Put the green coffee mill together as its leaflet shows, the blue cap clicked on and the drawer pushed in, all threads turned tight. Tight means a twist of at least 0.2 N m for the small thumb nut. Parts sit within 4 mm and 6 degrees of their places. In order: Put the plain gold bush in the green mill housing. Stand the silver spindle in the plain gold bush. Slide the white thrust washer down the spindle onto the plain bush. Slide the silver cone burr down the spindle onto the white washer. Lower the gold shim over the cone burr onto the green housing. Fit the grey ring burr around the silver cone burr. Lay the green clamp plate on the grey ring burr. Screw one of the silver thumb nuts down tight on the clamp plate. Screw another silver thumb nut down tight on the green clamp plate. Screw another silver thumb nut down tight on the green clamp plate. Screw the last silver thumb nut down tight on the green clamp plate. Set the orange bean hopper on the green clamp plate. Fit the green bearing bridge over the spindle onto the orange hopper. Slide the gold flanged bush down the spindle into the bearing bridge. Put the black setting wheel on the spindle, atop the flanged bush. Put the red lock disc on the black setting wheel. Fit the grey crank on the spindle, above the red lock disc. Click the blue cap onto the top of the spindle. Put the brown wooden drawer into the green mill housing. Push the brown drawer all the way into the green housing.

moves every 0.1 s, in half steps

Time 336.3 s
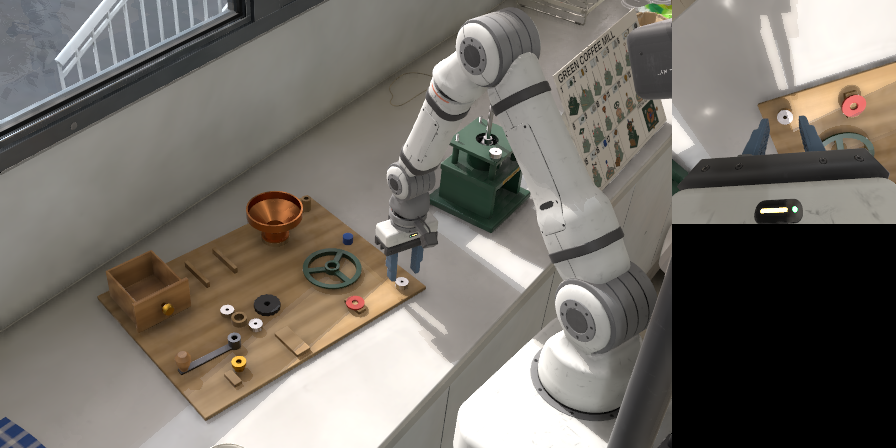C539 R533796577500600500411500454042e556654544

R498504499
hold
R500500500
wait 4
R500506500
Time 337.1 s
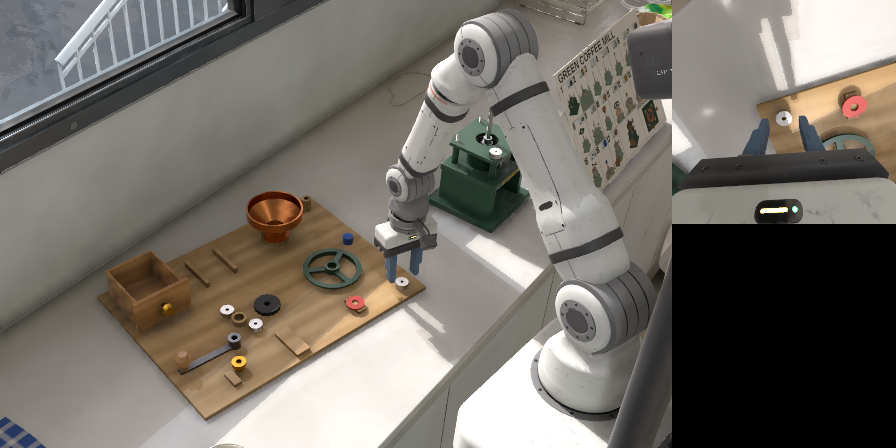C539 R533797577500600500411500454042e556654544

R499514502
R499524502
R499528502
R499522502
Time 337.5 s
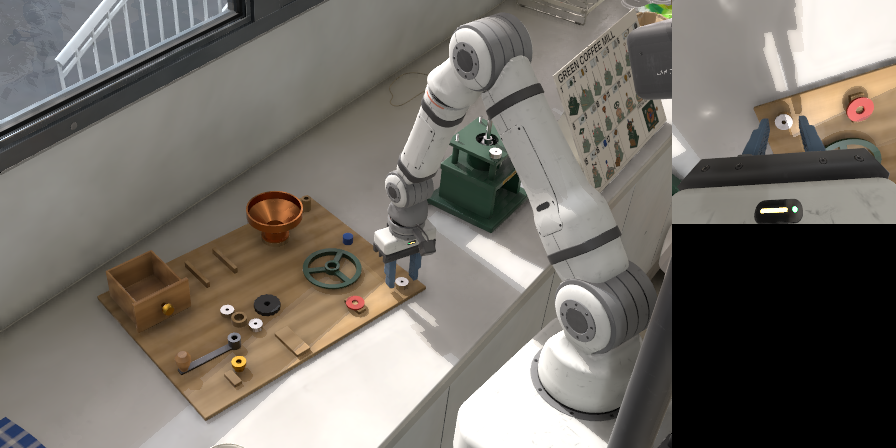C539 R532801578500600500411500454042e554657546

R502516501
hold
R501504498
hold
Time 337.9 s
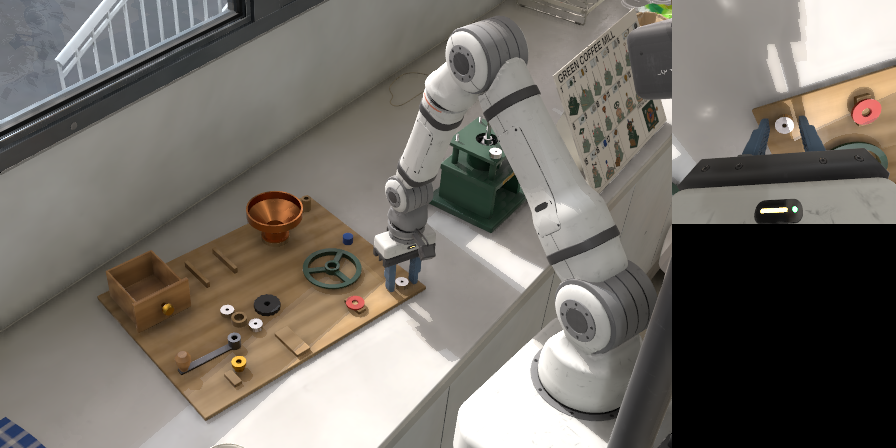C539 R533804578500600500411500454042e553659548

R500502500500500500460
R500500500500500500460
R500500500500500500460
hold
